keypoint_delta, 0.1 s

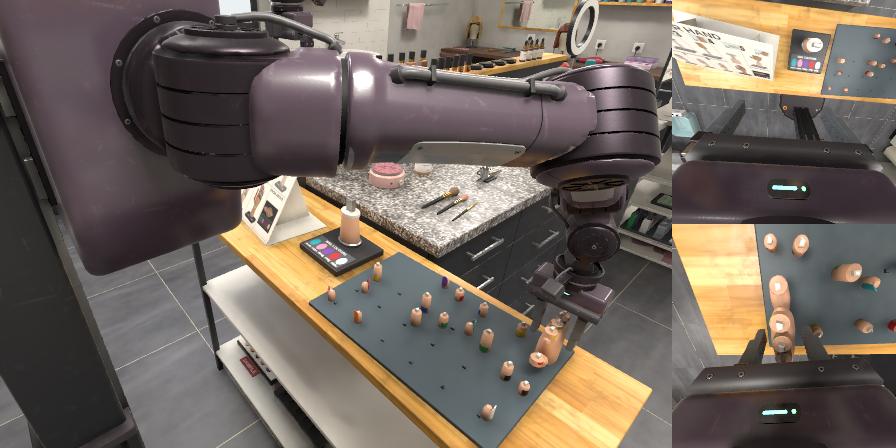R 395 530 521, 0 100 0, -69 0 72, 51. L -97 159 902, 0 100 0, 64 0 -77, 110. Base. Camera 1437, 0 51 86, 100 -1 0

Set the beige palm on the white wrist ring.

R500500500474500526525500473 L500500500 B500500500
